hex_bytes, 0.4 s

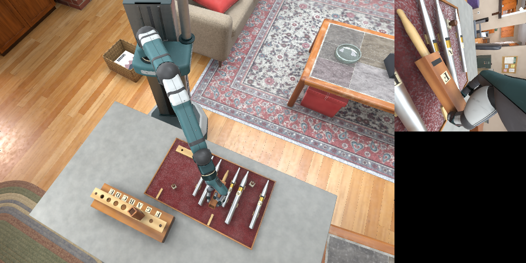R 16 1081 193, -31 77 -55, 91 7 -41, 15, tips 15 26 124, 15 68 126, 7 45 64. Base. Camera 1154, -5 89 45, 100 5 0

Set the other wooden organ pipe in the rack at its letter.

69E7D54F976B763814FE97FA7F48078008008008007FD80C800800800
